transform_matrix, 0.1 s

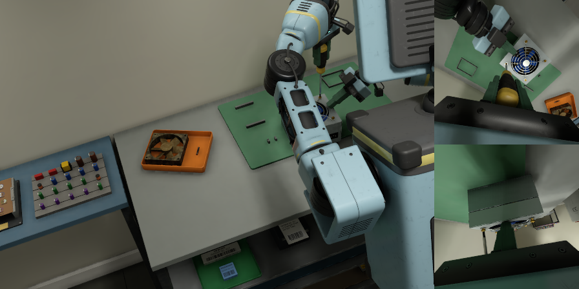R 553 22 113, 2 81 -59, -100 2 0, 0. L 605 38 266, 0 -1 -100, -43 90 -1, 31. Base. Camera -572 575 1235, 69 -10 -71, -26 -96 -13
right matrix: -0.014 -1.000 0.019 0.553 -0.593 0.024 0.805 0.022 -0.805 0.000 -0.593 0.113; gripper: 0.000
left matrix: -0.902 -0.432 -0.002 0.605 -0.432 0.902 -0.009 0.038 0.006 -0.007 -1.000 0.266; gripper: 0.031
base: 0.000 0.000 0.000

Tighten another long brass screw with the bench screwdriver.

right matrix: -0.019 -1.000 0.014 0.553 -0.605 0.023 0.796 0.022 -0.796 0.007 -0.605 0.105
left matrix: -0.999 0.042 0.001 0.606 0.042 0.999 -0.010 0.040 -0.002 -0.010 -1.000 0.263; gripper: 0.000
